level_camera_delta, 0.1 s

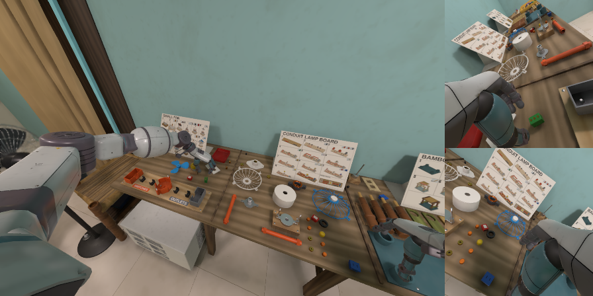R 556 561 192, -2 100 -7, 34 7 94, 119, tips 21 -14 152, 30 130 154, 6 130 154. L -112 674 668, 0 100 1, -100 0 2, 44, tips 21 -26 153, 34 -90 154, 9 -90 154. Base. Camera 1552, 0 60 80, 100 0 0

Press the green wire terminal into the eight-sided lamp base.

R500500500t500500500i500500500m500500500 L500510501500508500501t500500500i500500500m500500501 B500500500
